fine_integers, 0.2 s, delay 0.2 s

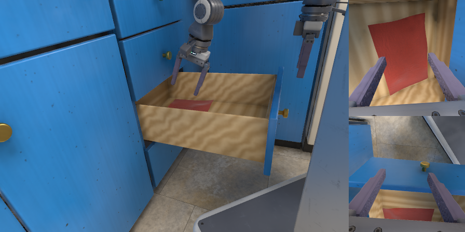R 472 -175 512, 6 5 -100, -70 71 -1, 78. L 637 143 478, 28 27 -92, 65 65 39, 78. Camera -11 373 742, 85 -23 -48, -33 -94 -12
47184,-17493,51193,-11635,28385,285,7765,63699,14319,47826,11265,27091,5462,7774

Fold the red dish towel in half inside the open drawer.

47183,-17490,51198,-11634,28384,282,7765,60657,15467,50330,11326,27210,5262,7774
